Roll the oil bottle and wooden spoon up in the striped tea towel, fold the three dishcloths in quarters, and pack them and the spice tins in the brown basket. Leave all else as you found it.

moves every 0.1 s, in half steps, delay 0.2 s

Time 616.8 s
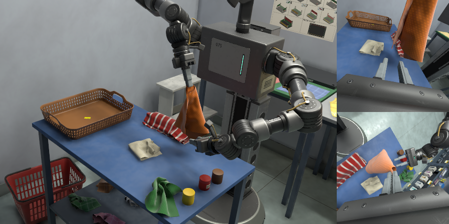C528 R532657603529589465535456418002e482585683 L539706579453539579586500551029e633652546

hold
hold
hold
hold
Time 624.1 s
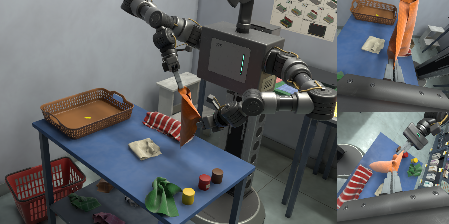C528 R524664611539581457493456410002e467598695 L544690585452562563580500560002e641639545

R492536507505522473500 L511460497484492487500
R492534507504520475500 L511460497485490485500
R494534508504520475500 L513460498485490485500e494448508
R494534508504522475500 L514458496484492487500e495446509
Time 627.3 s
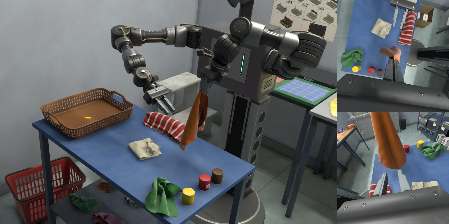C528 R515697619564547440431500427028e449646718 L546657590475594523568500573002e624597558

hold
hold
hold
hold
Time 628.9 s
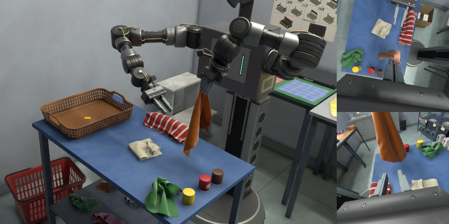C528 R513697621564547440431501427028e449647721 L546657590475594523568500573002e624597558

hold
hold
hold
hold
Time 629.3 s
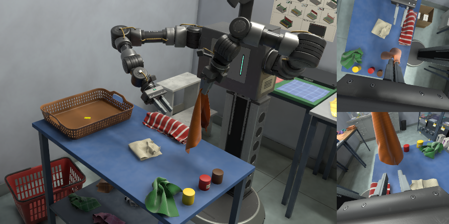C528 R513697621564547440431500427028e449647721 L546657590475594523568500573002e624597558

hold
hold
hold
hold
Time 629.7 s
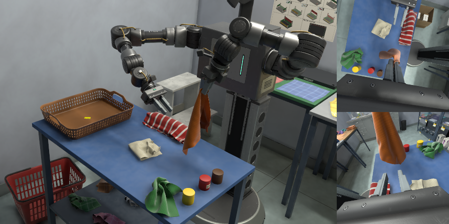C528 R513697621564547440431500427028e449647721 L546657590475594523568500573002e624597558

hold
hold
hold
hold
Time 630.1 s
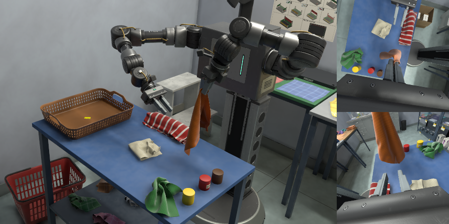C528 R513697621564547440431500427028e449647721 L546657590475594523568500573002e624597558

hold
hold
hold
hold
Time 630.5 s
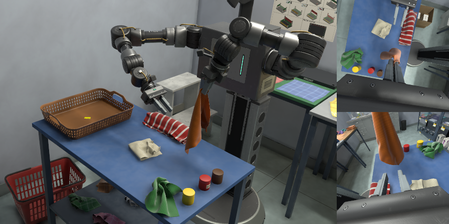C528 R513697621564547440431500427028e449647721 L546657590475594523568500573002e624597558

hold
hold
hold
hold
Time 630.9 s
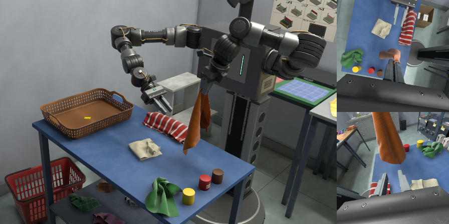C528 R513697621564547440431500427028e449647721 L546657590475594523568500573002e624597558

hold
hold
hold
hold
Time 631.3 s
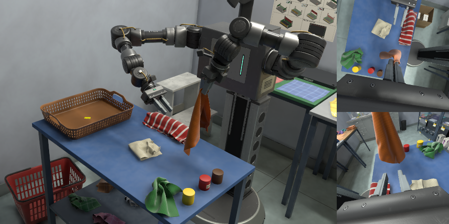C528 R513697621564547440431500427028e449647721 L546657590475594523568500573002e624597558

hold
hold
hold
hold
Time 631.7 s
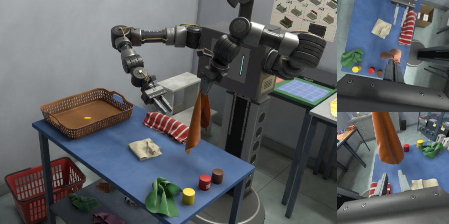C528 R513697621564547440431500427028e449647721 L546657590475594523568500573002e624597558

hold
hold
hold
hold
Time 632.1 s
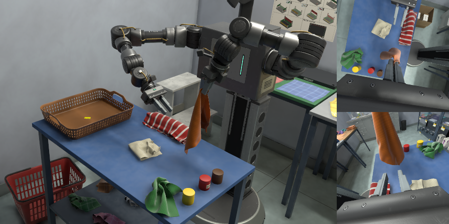C528 R513697621564547440431500427028e449647721 L546657590475594523568500573002e624597558

hold
hold
hold
hold
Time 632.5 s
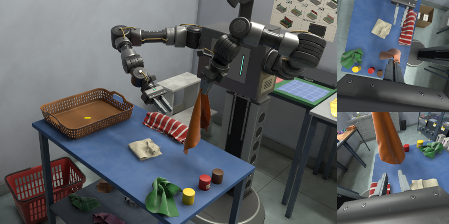C528 R513697621564547440431500427028e449647721 L546657590475594523568500573002e624597558

hold
hold
hold
hold
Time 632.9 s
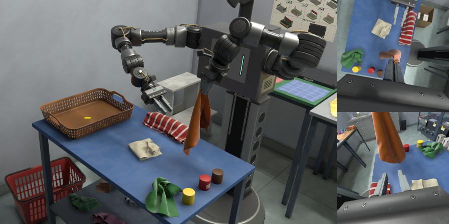C528 R513697621564547440431500427028e449647721 L546657590475594523568500573002e624597558

hold
hold
hold
hold
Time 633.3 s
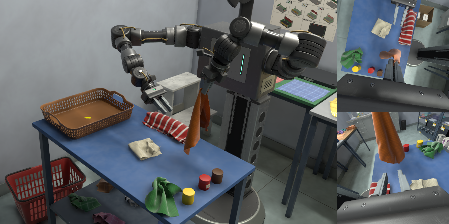C528 R513697621564547440431500427028e449647721 L546657590475594523568500573002e624597558

hold
hold
hold
hold
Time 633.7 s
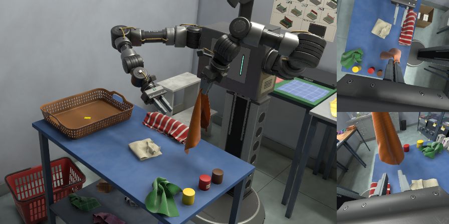C528 R513697621564547440431500427028e449647721 L546657590475594523568500573002e624597558

L500500500496514503500
L500500500493526505500
L500500500492530507500e503490504
L500498500492530507500
L502498501492530507500
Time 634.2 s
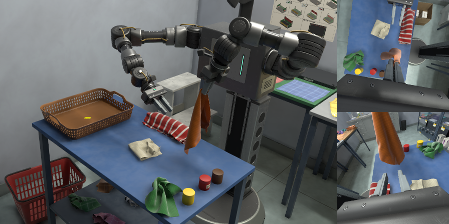C528 R513697621564547440431500427028e449647721 L546657590475594523575503566002e623597558

L500500500492530507500
L500500500494532508500
L500500500494532508500
L500500500492530507500
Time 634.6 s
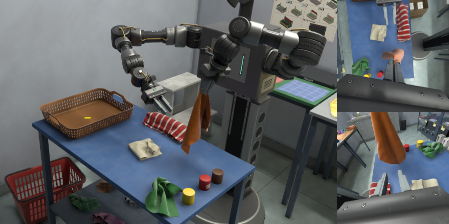C528 R513697621564547440431500427028e449646721 L546657590476594523587511548002e624595558

L500498500492530507500
L500498500492530507500
L500500500492530507500
L502500501492530507500
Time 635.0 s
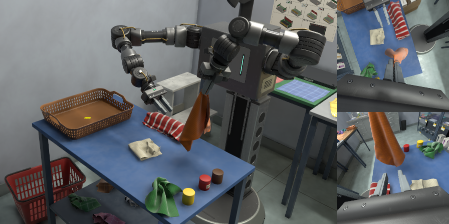C528 R513697621564547440431500427028e449646721 L546657590476594524595518525002e624595559

L502500501492530507500
L500500500492530507500e502490505
L500500500492532507500
L500498500492530507500
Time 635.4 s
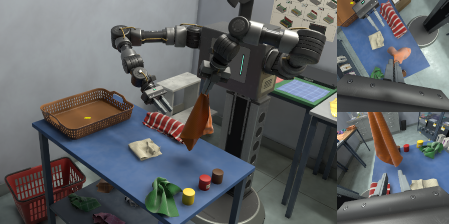C528 R513697621564547440431500427028e449646721 L546657590476594523597524502002e624594559

L500500500492530507500
L500500500492530507500
L500500500494530508500
L500500500494530508500
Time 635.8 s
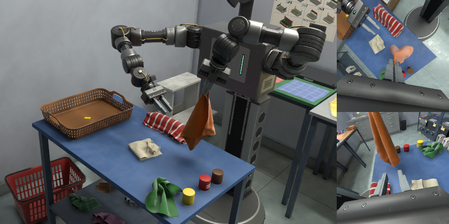C528 R513697621564547440431500427028e449646721 L546657590477595523593528478002e624592560

L500500500492530507500
L500500500492532507500
L500500500492532507500
L500498500492530507500
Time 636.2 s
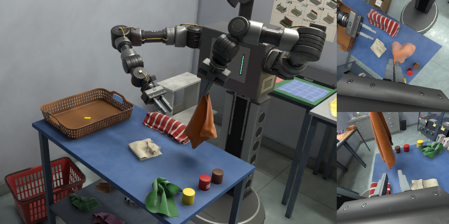C528 R513697621564547440431500427028e449646721 L546657590477595523584531456002e624592560

R501500498 L500498500492530507500
R504504493498496499500 L500500500492530507500e501490507
R507508488498492499500 L500500500492530507500
R506508485498492499500 L500500500492530507500
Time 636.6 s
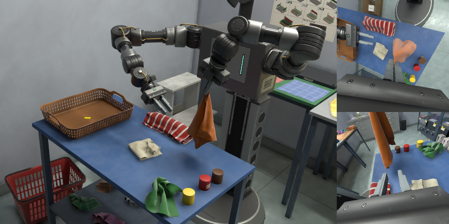C528 R513697621564547440431500427028e449646721 L546657590477595522570532436002e623591561

R507508483498492499500 L500500500492530507500
R507510483498490499500 L500500500492530507500
R506510485499490497500 L500498500492530507500
R506508485499490497500 L500498500492530507500
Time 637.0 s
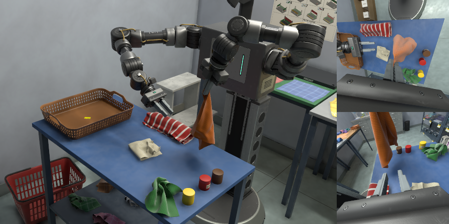C528 R514699618568545443436500423028e450648717 L545657590477595522552531420002e624590562

R507508483498492499500 L500500500493530505500
R507508483498492499500 L500500500493530505500
R506508485498492499500 L500500500494528508500
R505506491500494500500 L500500500495518504500
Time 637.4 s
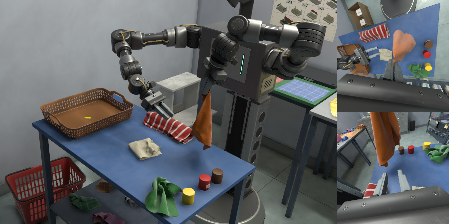C528 R516701614573544448442500419028e451649711 L545657590478595521531527409002e624589562

hold
hold
hold
hold
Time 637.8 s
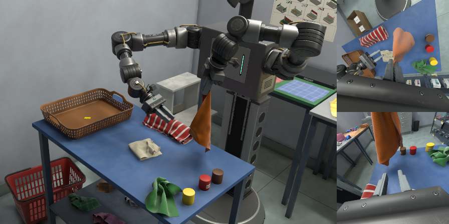C528 R517702612575544451445500416028e451650707 L545657590478595521518525405002e624588563

hold
hold
hold
hold
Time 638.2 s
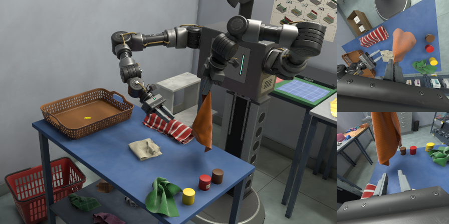C528 R516702612575544451445500416028e451650707 L545657590478595521518525405002e624588563

hold
hold
hold
hold
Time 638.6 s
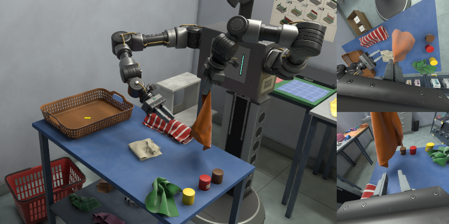C528 R516702612575544451445500416028e451650707 L545657590478595521518525405002e623588563

hold
hold
hold
hold
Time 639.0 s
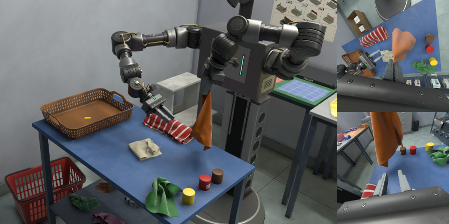C528 R516702612575544451445500416028e451650707 L545657590478595521518525405002e623588563

hold
hold
hold
hold
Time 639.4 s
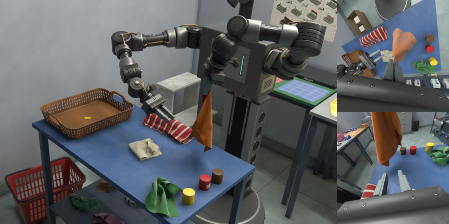C528 R516702612575544451445500416028e451650707 L545657590478595521518525405002e623588563

hold
hold
hold
hold
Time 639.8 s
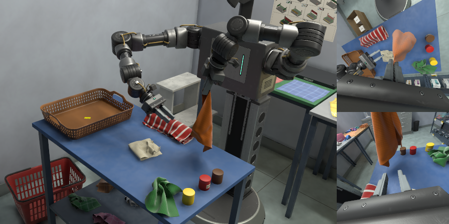C528 R516702612575544451445500416028e451650707 L545657590478595521518525405002e623588563

hold
hold
hold
hold
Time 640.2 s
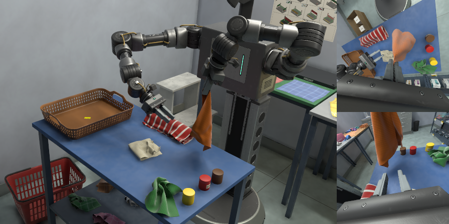C528 R516702612575544451445500416028e451650707 L545657590478595521518525405002e623588563

hold
hold
hold
hold
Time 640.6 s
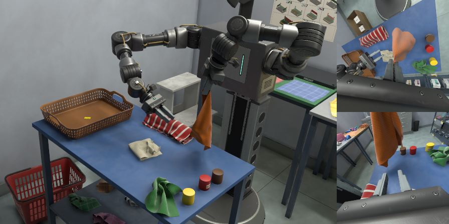C528 R516702612575544451445500416028e451650707 L545657590478595521518525405002e623588563

hold
hold
hold
hold
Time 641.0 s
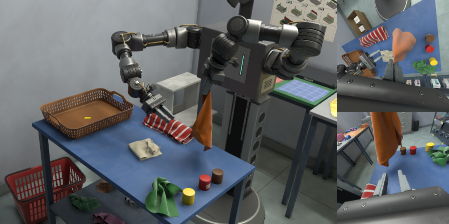C528 R516702612575544451445500416028e451650707 L545657590478595521518525405002e623588563

hold
hold
hold
hold
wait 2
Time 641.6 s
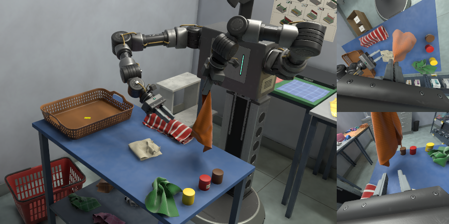C528 R516702612575544451445500416028e451650707 L545657590478595521518525405002e623588563

hold
hold
hold
hold
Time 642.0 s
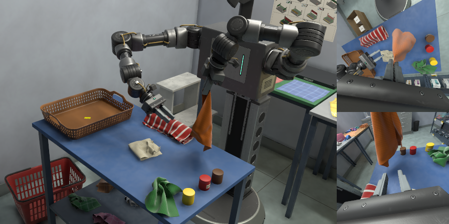C528 R516702612575544451445500416028e451650707 L545657590478595521518525405002e623588563

hold
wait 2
R511498483498502499500
R522496467
R529496459499504497500e511504463
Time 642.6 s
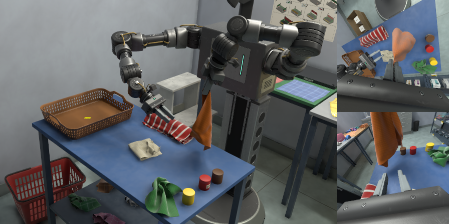C528 R516702612575544451445500416028e451650707 L545657590478595521518525405002e623588563

R528494456499504497500
R527496458498504499500
R526496460496504498500
R526496460497506496500
